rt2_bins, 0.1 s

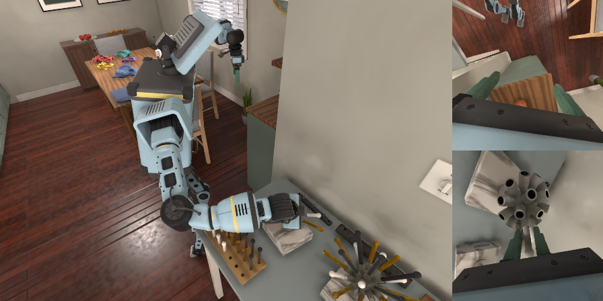R 481 -516 1002, 51 37 -77, 18 84 52, 24. L 341 291 1216, 0 0 -100, 0 100 0, 110. Base. Camera 215 -1002 1742, 2 77 -64, 100 -7 -6

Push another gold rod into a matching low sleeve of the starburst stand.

0 127 127 130 128 128 128 198 128 128 128 128 128 128 0 128 128 128
